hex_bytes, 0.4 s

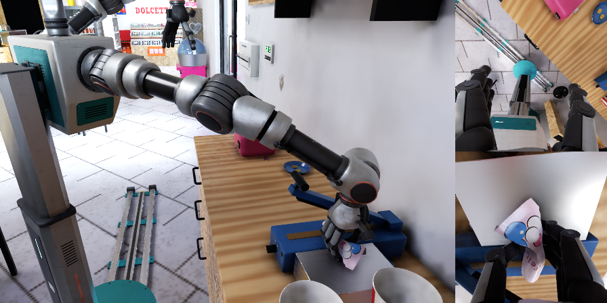R 287 542 600, 0 100 4, -98 0 -17, 4, tips 0 -7 143, 23 16 149, 0 15 145, -23 11 147. L -192 111 1288, 0 100 0, 76 0 -65, 126, tips 0 76 145, 23 -74 147, 0 -74 147, -23 -74 147. Base. Camera 1536, 0 41 91, 100 0 0

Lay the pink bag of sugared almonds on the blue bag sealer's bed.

800800800800800800C1980065D8558008877E680090E8558008C8803800800800800800800000800800800800800800800800800800800800800800800
